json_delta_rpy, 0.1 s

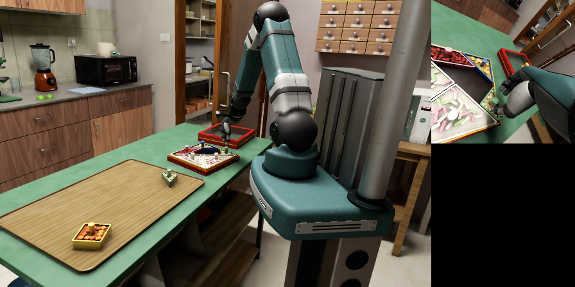R 136 -534 86, 3 4 -100, 6 -100 -4, 34, tips 15 22 124, 21 71 125, 4 71 125. Base. Camera 354 680 519, -13 -93 -34, -99 12 4

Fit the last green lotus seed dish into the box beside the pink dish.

{"arm": {"position": {"x": 10.4, "y": 9.7, "z": 9.0}, "rotation": {"roll": 1.5, "pitch": 1.4, "yaw": 2.8}}}
